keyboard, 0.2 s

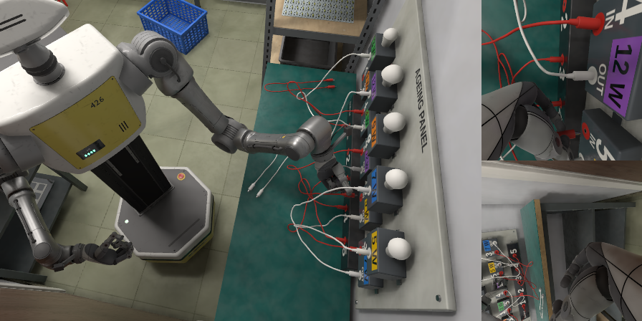R -406 1001 204, 78 -32 55, 58 70 -42, 10, tips 17 32 122, 18 70 123, 7 47 80, -11 43 71. L 309 865 308, 49 22 -84, -2 -96 -26, 0, tips 18 -38 123, 19 -61 124, 7 -48 67, -11 -46 60. Base. Camera 1868, -2 90 45, 100 2 0

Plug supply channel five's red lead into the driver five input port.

-
